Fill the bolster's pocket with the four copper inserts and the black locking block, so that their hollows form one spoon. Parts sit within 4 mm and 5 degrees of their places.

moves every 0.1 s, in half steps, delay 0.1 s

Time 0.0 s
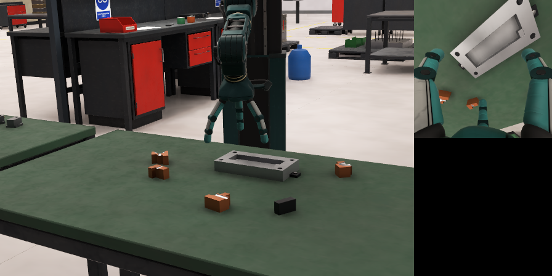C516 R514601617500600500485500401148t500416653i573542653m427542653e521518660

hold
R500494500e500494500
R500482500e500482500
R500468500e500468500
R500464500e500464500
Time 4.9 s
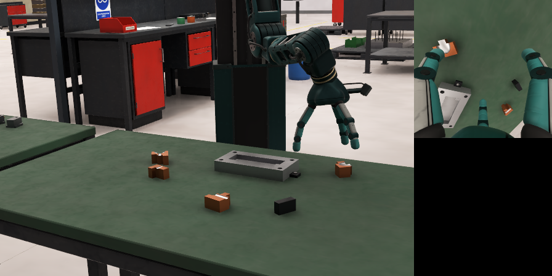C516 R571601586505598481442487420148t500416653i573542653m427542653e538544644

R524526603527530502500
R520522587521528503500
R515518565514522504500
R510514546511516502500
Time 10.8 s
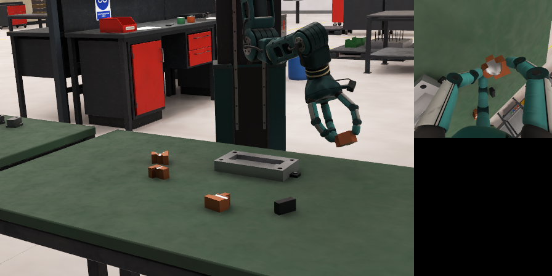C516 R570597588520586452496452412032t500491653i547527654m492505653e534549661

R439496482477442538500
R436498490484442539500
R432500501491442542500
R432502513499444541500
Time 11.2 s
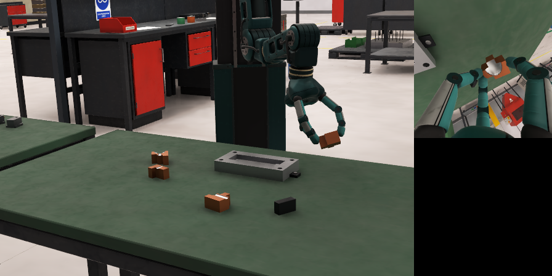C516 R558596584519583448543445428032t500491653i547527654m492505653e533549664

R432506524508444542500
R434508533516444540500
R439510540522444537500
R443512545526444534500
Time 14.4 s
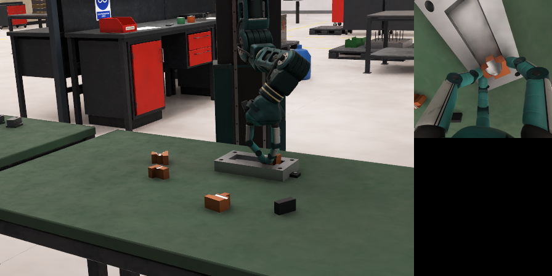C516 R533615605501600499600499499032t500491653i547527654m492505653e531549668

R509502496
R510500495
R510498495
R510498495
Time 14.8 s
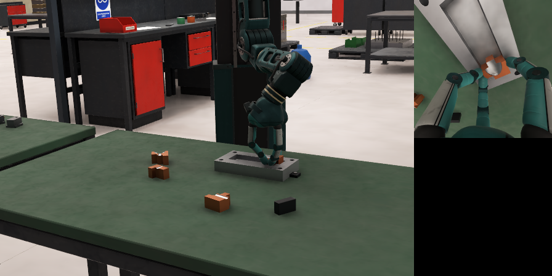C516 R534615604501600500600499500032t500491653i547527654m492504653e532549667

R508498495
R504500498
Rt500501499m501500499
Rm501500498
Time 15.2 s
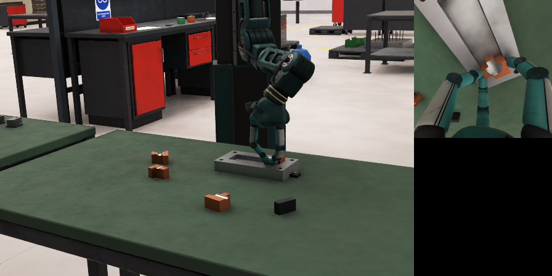C516 R535615603500600500600500500032t500491653i547527654m492504653e532549665

Rt500502498m501499497
Rt500504497m503499496
Rt500496498i503502500m497502497
Rt500491498i516509499m495503498
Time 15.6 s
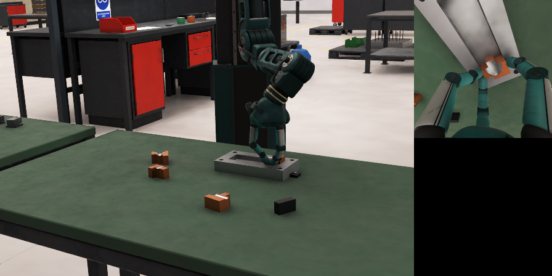C516 R535615603501600500600499500034t500490652i548527654m491505651e532549665

Rt500487499i520511497m493504500
R500502500t500492501m496502502
Rt500501502i503502499m500500502
Rt500506502i496498501m502499502
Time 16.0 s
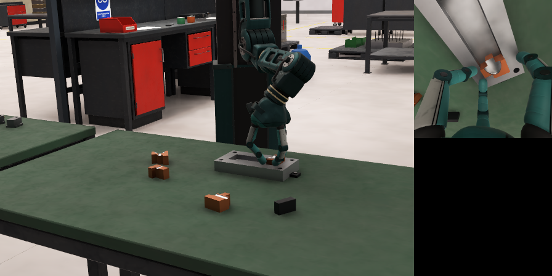C516 R535616603501600500600499500059t500479652i565538652m485509652e532549665

Rt500506501i495497501
Rm502499500
Rt500502500i498499500
hold
hold
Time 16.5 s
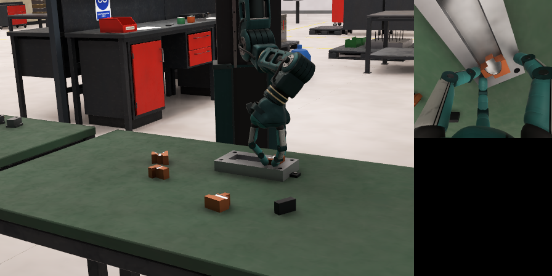C516 R535616603501600500600499500048t500486653i560535653m488507652e532549665

hold
R498488499
R497474498
R490458494500504500500
R475450487500508500500
R440462476500520500500
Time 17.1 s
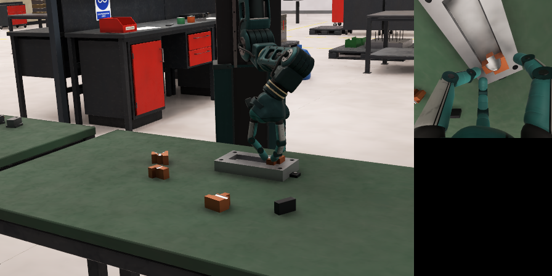C516 R534609602501600499600499498048t500486653i560535653m488507652e532549665

R403482467500530500500
R382496471502536501500
R379500481502534501500
R391502491501530503500
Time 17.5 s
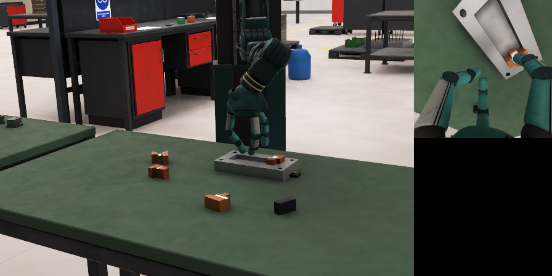C516 R517606597501600500598499480048t500486653i560535653m488507652e530548660

R410502495501526503500
R435504496501520503500
R455506494499512502500
R477506496
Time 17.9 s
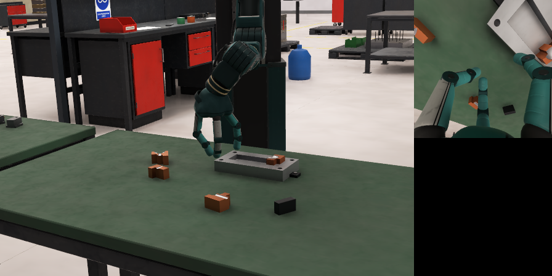C516 R498606595501600500593499462048t500486653i560535653m488507652e526547653

R492502498
hold
hold
B500500499
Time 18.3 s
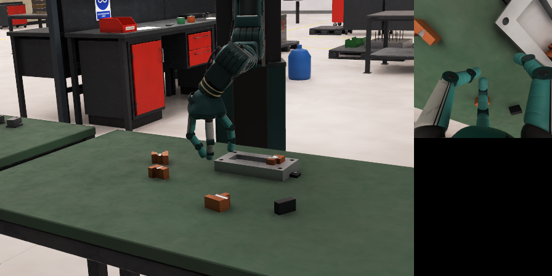C516 R495607595501600500592499461048t500486653i560535653m488507652e525547652

B499500492
B496500480
R499500502500502500500 B494500464
B491500450
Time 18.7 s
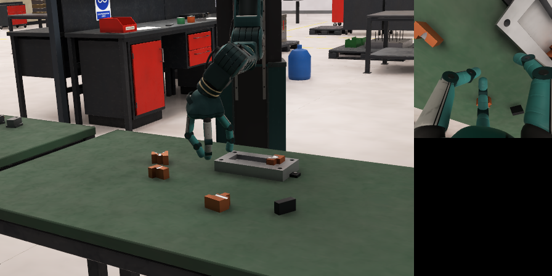C516 R493607596500600500591500459048t500486653i560535653m488507652e524547653

B489501438
R497500501 B487501430
B487501424
B487501422
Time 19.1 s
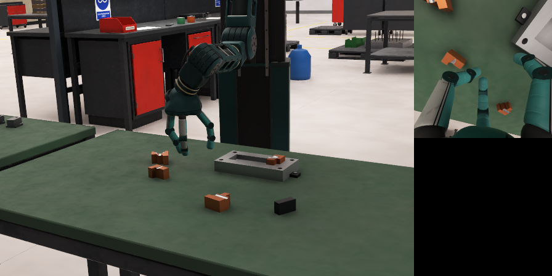C516 R478607608500600500583500444048t500486653i560535653m488507652e518547659

B487501422
B487501426
B488501433
B490501443
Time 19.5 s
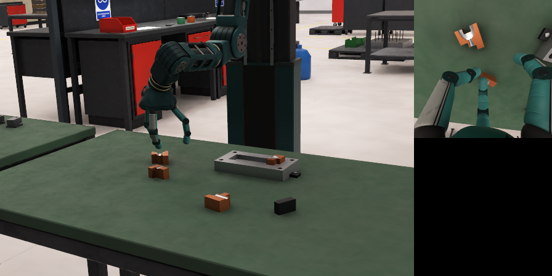C516 R459607629500600500566500425048t500486653i560535653m488507652e510547669

R502500501 B492500456
B494500470
R502500497 B497500485
hold
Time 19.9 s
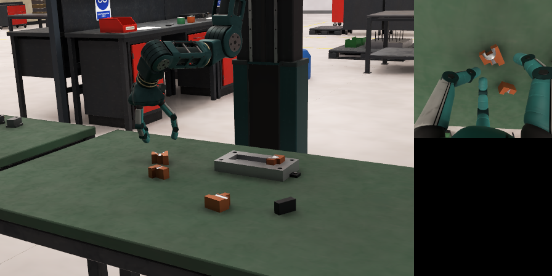C516 R453607640500600500558499418048t500486653i560535653m488507652e508547674

hold
hold
hold
hold
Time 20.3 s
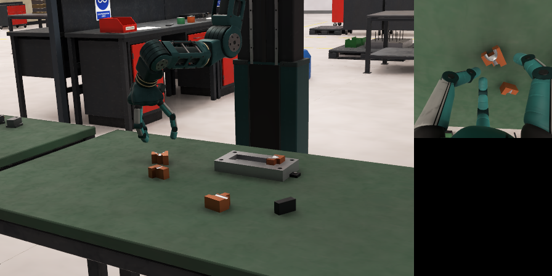C516 R453607640500600500557500418048t500486653i560535653m488507652e508547674

Rt500506500
hold
hold
hold
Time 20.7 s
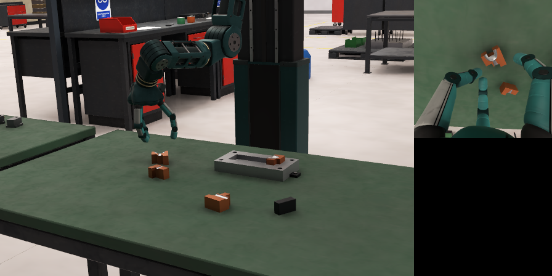C516 R453607640500600500557500418045t500490653i560535653m488507652e508547674

hold
hold
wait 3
R500514500
R501528503
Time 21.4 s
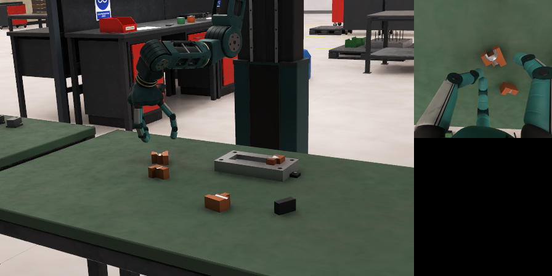C516 R453607640500600500557500418044t500492653i560535653m488507652e508547674

R500540504500502500500
R500542504
R501538503
R500530500
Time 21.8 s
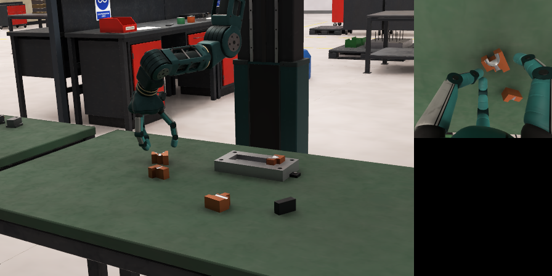C516 R453615641500600500557500417044t500492653i560535653m488507652e508547673

R500522500
R500516500
hold
hold
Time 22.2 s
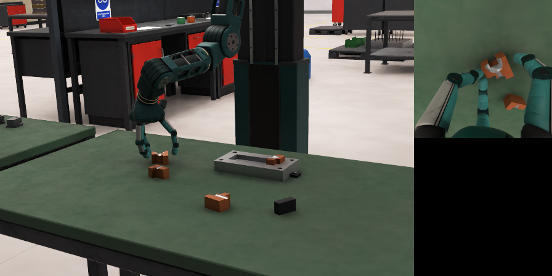C516 R453619641500600500556500417044t500492653i560535653m488507652e507546673

R500500500
hold
Ri492495500m505497500
Ri479488501
Ri479488501
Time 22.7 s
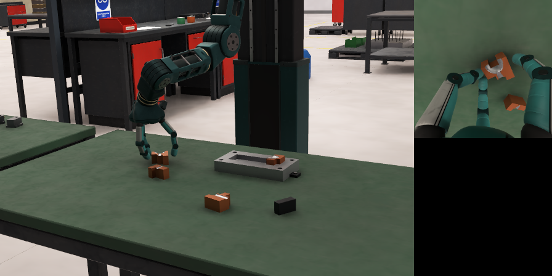C516 R453620641500600500557500418036t500492653i552530653m491505653e507546673

Ri480489499
Rt500500499i480488497
Rt500501498m503498499
Rt500502498i480489498m505497499
Rt500503498m506497498
Rt500504498m507496497
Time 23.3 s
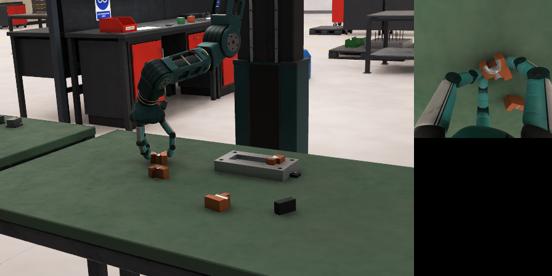C516 R453620641500600500557500418032t500491652i547527654m492505653e507546673

Rt500506498m507496495
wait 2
R500492500
R499480497
R493458491497502505500
R492438481490508508500
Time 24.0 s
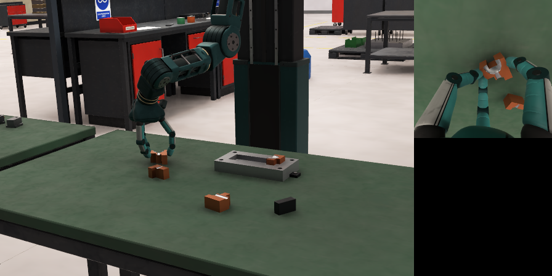C516 R453618641500600500556500417032t500491652i547527654m492505653e507547673

R505422464480526514500
R522418443469544516500
R534436432463552515500
R538462425459554510500
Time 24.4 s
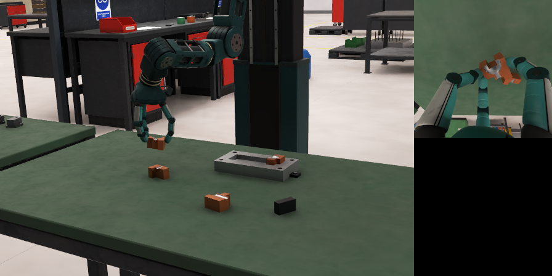C516 R454602632487598485538491408032t500491652i547527654m492505653e511547675

R540480421457552505500
R543484421454548498500
R554488425456546492500
R564490431458546484500
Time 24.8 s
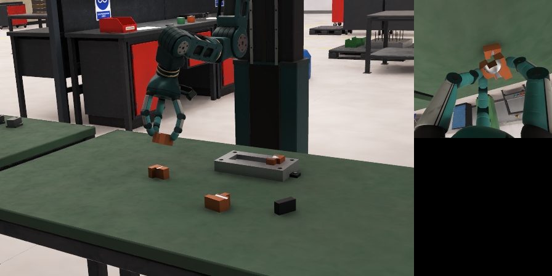C516 R461598617476591466509467406032t500491652i547527654m492505653e513548675

R579492438463548476500
R588494446466548471500
R597496458473546463500
R604500471481546458500
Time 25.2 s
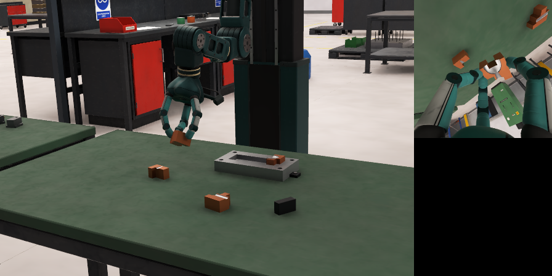C516 R477596604473583452472445421032t500491652i547527654m492505653e516548676

R606502487489548456500
R605504500498546457500t500501500m501499500
R603506515510546457500m502499499
R600508527516546458500m503498499
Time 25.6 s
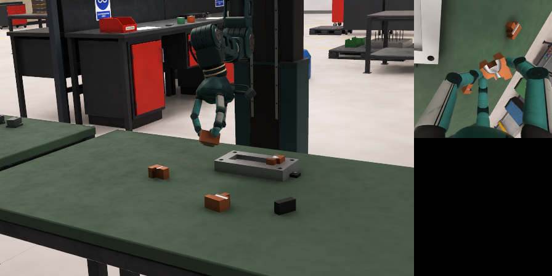C516 R500597601482587455430456443032t500491653i547527654m491505653e520549679

R592510537523548462500t500503499m505497498
R587512541526550464500t500504498m506497497
R582514542529552471500t500505497m507496495
R575514542531552476500
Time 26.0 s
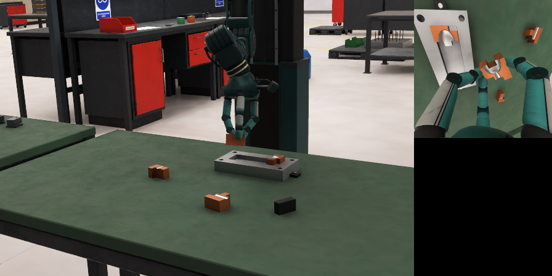C516 R519600609493597475407485467032t500491653i547527654m492505653e521549682

R562512537527550481500
R549514532524544487500
R531520526519530492500
R516526519512516496500
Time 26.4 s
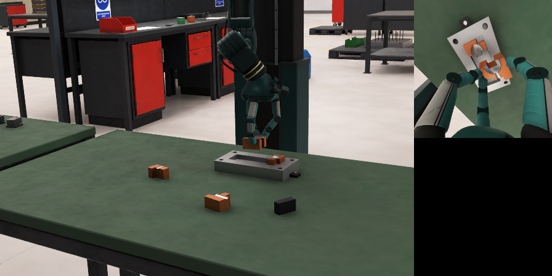C516 R531603616498600494400498495032t500491652i547527654m492505652e522549684

R505520510
hold
hold
hold
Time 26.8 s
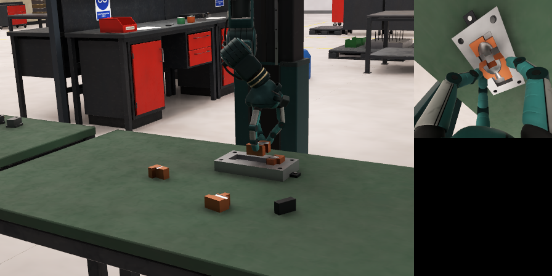C516 R533607619500600500400500502032t500491652i547527654m492505652e522549685

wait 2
R499502502502500501500
R497506501504500500500
R498510499505498499500
R499510497505498499500
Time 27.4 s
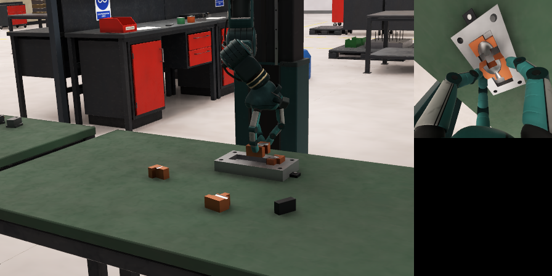C516 R533608619501600503400501502032t500491652i547527654m492505652e522549684

R500510500505498499500
R500510500505498499500
R500510500
R500508500
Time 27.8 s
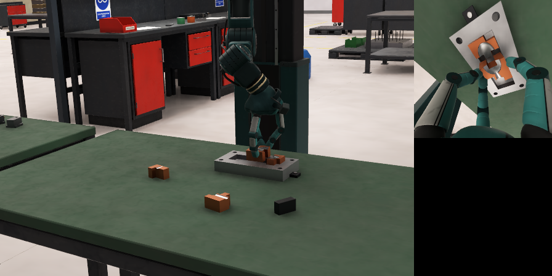C516 R533611619502600506400502501032t500491652i547527654m492505652e522549681

R498506499500500500500
R498504496
R498502496496500502500
R499504502489500507500
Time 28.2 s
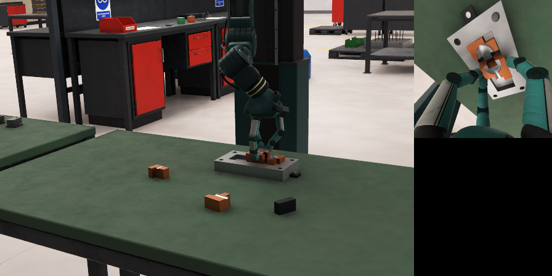C516 R532612619502600507400502501032t500491652i547527654m492505652e522549680

R501506505485500510500
R502510504489500507500
R503510502
R503508502
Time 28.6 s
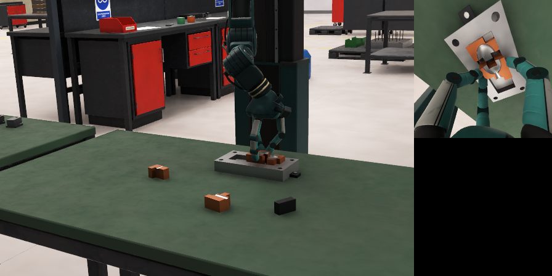C516 R533614619497600499400497501032t500491652i547527654m492505652e522549685

R504506500
R507504500
R509500496
R512498496
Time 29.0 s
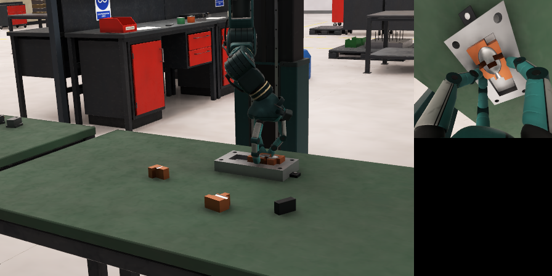C516 R534616619497600499400497501032t500491652i547527654m492505652e522549685

R512498496
R510498495
R507500497
hold
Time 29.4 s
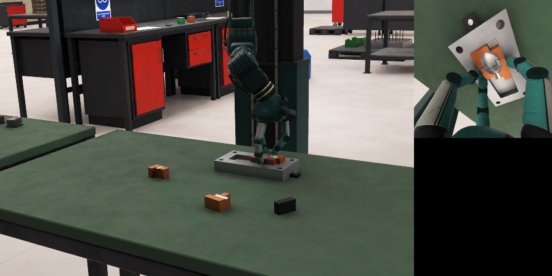C516 R536616618497600499400497501032t500491652i547527654m492505652e523549684

hold
Rt500494500i513507500m495503500
Rt500491500i517510498m492505500
R501500498t500488500i521512496m491505500
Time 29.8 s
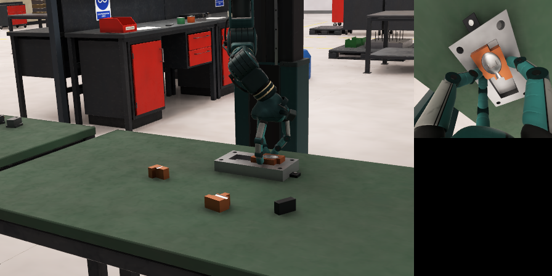C516 R536616618497600499400497501038t500489652i551530655m490506652e523549684

R498502499t500496500i512507497m495503500
R498502499t500502500i500500499m501499500
Rt500506500i494497501m503498500
Rt500509500m504498500
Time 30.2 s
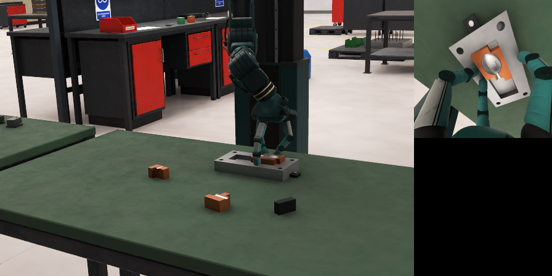C516 R536616617497600499400497501053t500485652i563537652m486508652e523549684

Rt500509500i496498501
Rt500507501
Rt500502501
Rt500497500
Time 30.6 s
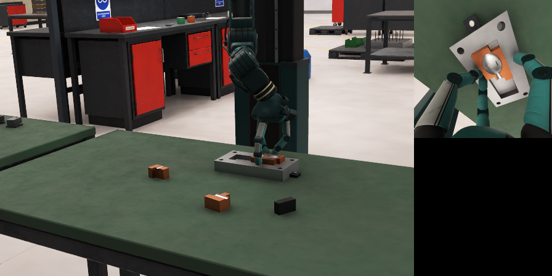C516 R536615618497600499400497501044t500492653i560535653m488507652e523549684

Rt500491499
R497502501t500490497
R501490503t500489497
R503474502t500493499
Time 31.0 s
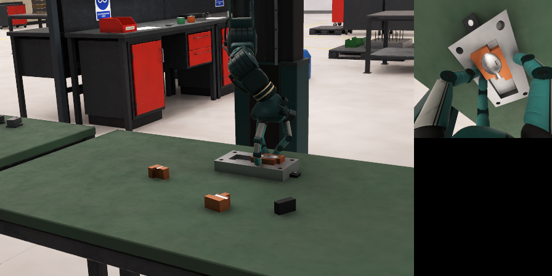C516 R535616618497600499400497501050t500483651i560535653m488507652e523549684

R505454496498494499500t500501502
R503444488494482499500t500506503
R500454477487460502500
R499476467481440505500t500504500
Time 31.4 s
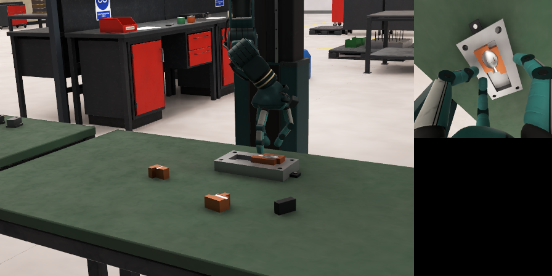C516 R536606616498600496400497492050t500483653i560534653m488507652e523549684

R496488456477430507500
R494488448475430511500
R491486441473430514500
R487488436472432516500
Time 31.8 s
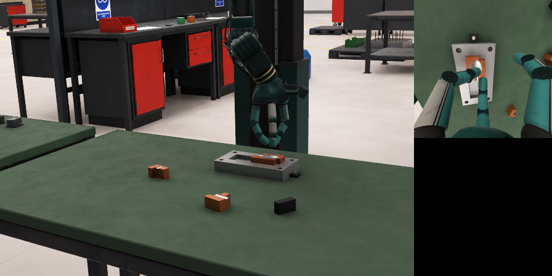C516 R535603605498597475419484443048t500486652i560534653m488507652e523548675

R482488433472432520500
R480490432472432523500
R479490434475432527500
R475492441480432530500
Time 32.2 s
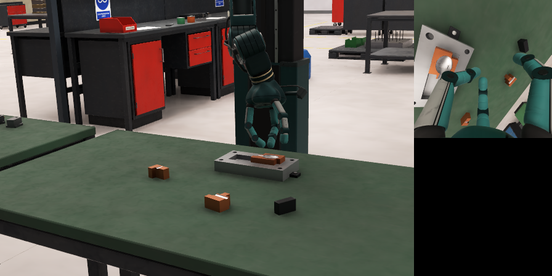C516 R531601590500590456458461418048t500486652i560534653m488507652e523547667

R474494450488432532500
R473498460496434535500
R470500468503432534500
R470500475508432533500
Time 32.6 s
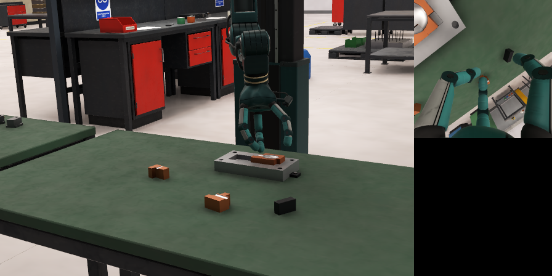C516 R526600582502588452503452412048t500486652i560534653m488507652e524545661

R472500485516434531500
R475500495522434529500
R477502500526434527500
R479504504530434525500
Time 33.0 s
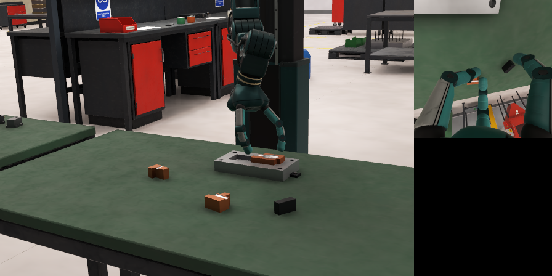C516 R520600580503593464553468421048t500486652i560534653m488507652e524542653

R482504503532434521500
R486504501532434517500
R488502497528440512500
R493502496525450508500
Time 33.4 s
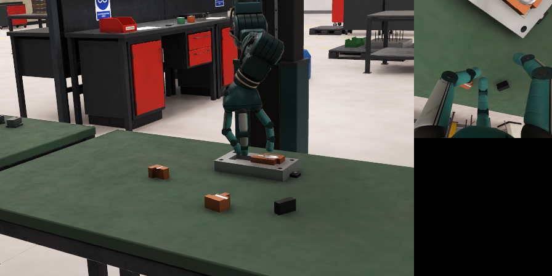C516 R516601581501599489589494455048t500486652i560534653m488507652e526537644

R498502496519462504500
R499500497512472503500
R497500501506484501500
hold
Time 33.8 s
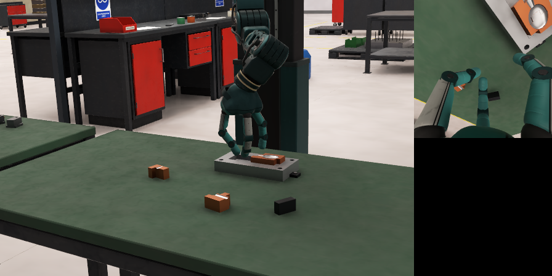C516 R516602580500600499597500474048t500486652i560534653m488507652e527535641

hold
R500500500500502500500
hold
hold
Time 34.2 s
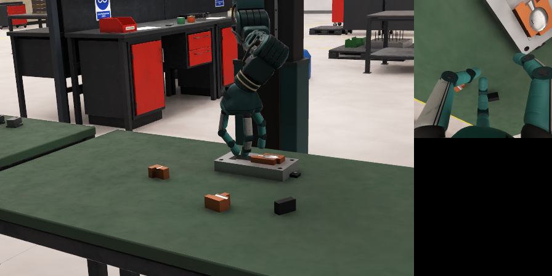C516 R516602580500600500597500474048t500486652i560534653m488507652e527534641

B501500500
B509500499
B523500499
B539500500
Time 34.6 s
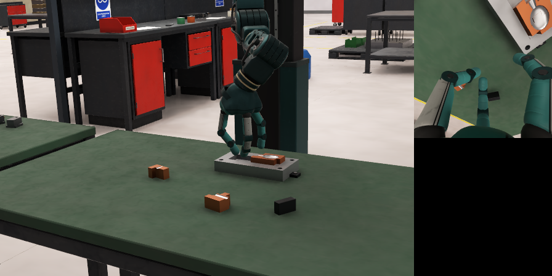C516 R514601578500600499597500474048t500486652i560534653m488507652e525534638

B551500501
B558500500
B558500500
B552500500
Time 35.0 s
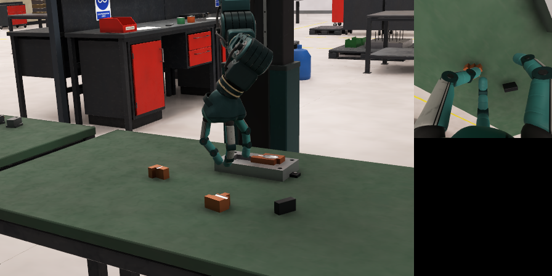C516 R501602558500600500597500474048t500486652i560534653m488507652e513534619

B541500500
B525500500
hold
hold
